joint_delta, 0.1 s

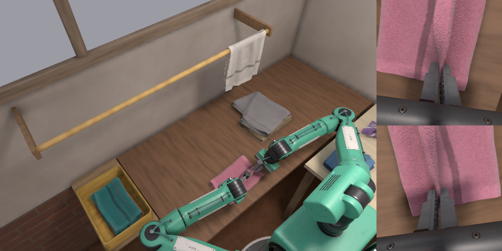R joints 83 54 -89 137 69 -74 -9, 449 -144 51, 29 25 -92, 95 4 31, 5. L joints 84 35 -90 134 64 -81 11, 435 47 49, 31 -23 -92, -95 -4 -31, 4. Torso joints 464. Base. Camera 49 529 1258, 54 -36 -76, -60 -80 -4

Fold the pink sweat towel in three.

R496500498499495502500499 L497501497501495501501499 B500500500
